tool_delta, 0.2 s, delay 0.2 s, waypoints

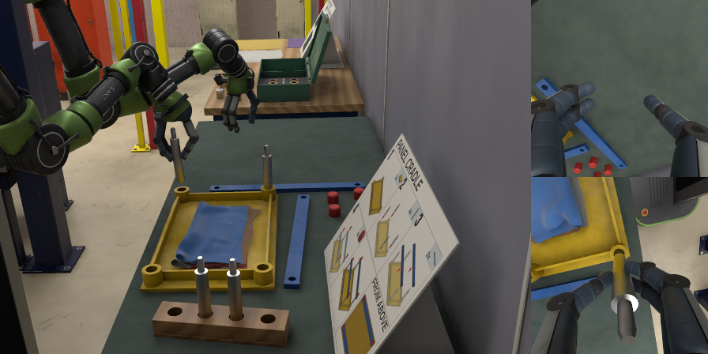R -235 530 1370, 0 100 0, -98 0 18, 12, tips 0 -14 145, 12 14 147, -12 14 146. L -86 537 1610, 0 100 0, 61 1 79, 60, tips 0 39 145, 12 -38 146, -12 -38 147. Base. Camera 668, -2 40 92, 100 4 0

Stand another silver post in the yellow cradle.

R501496510498501500488t500515493i500485494m500488495 L500499500500500501501t500500500i500499500m500500500 B500500500
